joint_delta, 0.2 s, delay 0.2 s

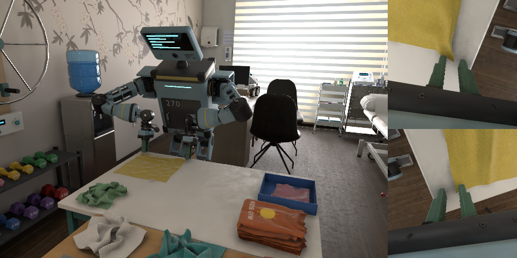R joints 89 42 -105 138 44 -86 13, 307 -147 822, 22 1 -98, 98 -3 22, 22. L joints 102 34 -118 137 47 -78 22, 309 132 822, 21 -1 -98, -98 0 -21, 22. Torso joints 449. Base. Camera 1678 662 1420, -90 -33 -28, -35 94 2

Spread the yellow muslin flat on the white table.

R553509560508657486467500 L564516548506657511444500
